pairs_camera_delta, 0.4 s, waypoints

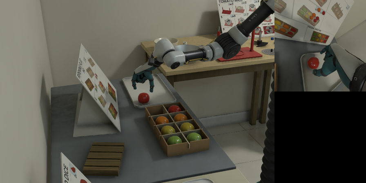R 27 -16 1638, 4 91 42, -89 -15 43, 46, tips 15 5 125, 15 88 125, 6 43 74, -10 40 66, -21 39 59. Base. Camera 749, -5 -91 -42

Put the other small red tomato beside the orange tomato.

position x=+1 y=+19 z=+9 grip=-5 thumb thumb_x=+0 thumb_y=+1 thumb_z=+0 index index_x=+0 index_y=-2 index_z=+0 middle middle_x=+0 middle_y=+0 middle_z=+1 ring ring_x=+0 ring_y=+1 ring_z=+0 little little_x=+0 little_y=+0 little_z=+1 | base forward=+0 left=+0 turn_left=+0.0
